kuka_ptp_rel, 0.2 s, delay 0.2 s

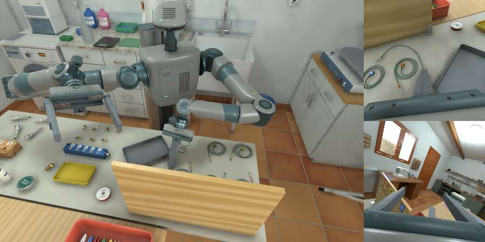R joints 22 96 11 135 53 -47 -134, 567 -417 404, 99 12 -7, 14 -96 24, 128. L joints 82 5 -88 125 -134 84 75, 478 -182 17, 45 -45 -77, -71 -71 0, 0. Torso joints 569. Camera 973 -356 750, -67 31 -67, 41 91 1

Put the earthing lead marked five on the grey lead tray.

R: PTP_REL {A1 0.09, A2 -0.04, A3 0.00, A4 0.05, A5 0.04, A6 -0.08, A7 -0.03}
L: PTP_REL {A1 1.55, A2 -0.36, A3 1.73, A4 -0.31, A5 1.98, A6 0.69, A7 -0.51}
